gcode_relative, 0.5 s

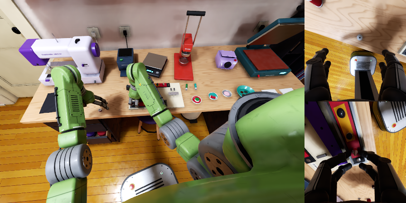R 533 -91 44, 8 11 -99, -82 57 0, 19, tips 18 -17 147, 18 18 146, -18 17 146, -18 -17 146. L 535 146 95, 0 0 -100, 0 -100 0, 126, tips 18 74 147, 18 -74 147, -18 -74 147, -18 74 147. Camera 99 -26 693, 51 -21 -84, -37 -93 0

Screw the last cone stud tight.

T1 G91 G1 X-2.3 Y1.6 Z-4.1 A0.4 B-0.1 C9.5 S18.1
T1 M100 (thumb) 0.5 1.5 -0.5
T1 M100 (middle) 0.0 -1.1 0.0
